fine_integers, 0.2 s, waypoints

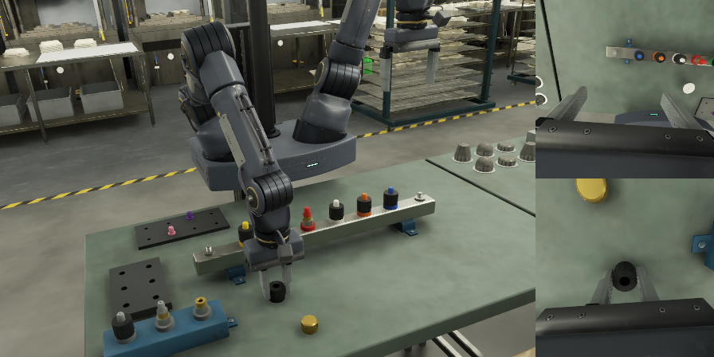R 548 -198 842, 0 0 -100, -1 -100 0, 33. L 395 207 1185, 0 0 -100, 0 -100 0, 110. Base. Camera 1267 -440 1437, -86 29 -41, 34 94 -7
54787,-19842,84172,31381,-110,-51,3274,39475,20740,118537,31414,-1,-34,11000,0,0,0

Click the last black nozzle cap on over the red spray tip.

54771,-19914,85043,31382,-111,-27,2193,39473,20734,118538,31413,-1,-10,11000,-12,11,1
